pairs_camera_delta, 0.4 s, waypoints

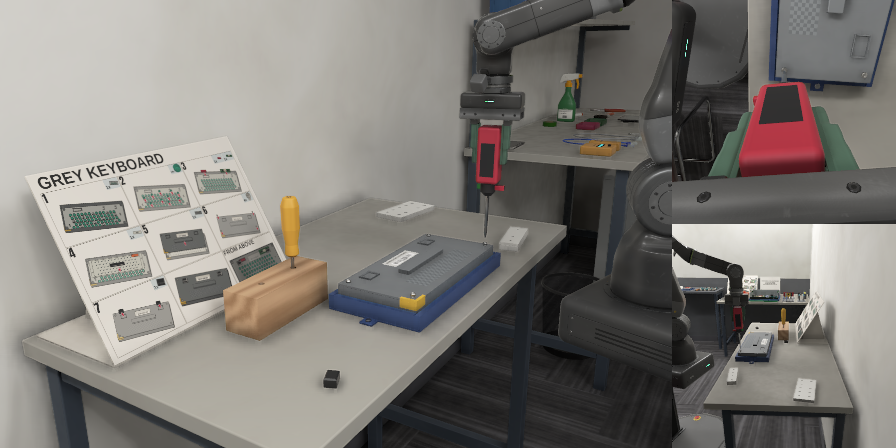R 292 -128 1198, 2 96 29, -90 -11 42, 42. Base. Camera 448, -2 -96 -28

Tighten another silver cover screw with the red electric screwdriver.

position x=+0 y=+6 z=+3 grip=-14 | base forward=+0 left=+0 turn_left=+0.0
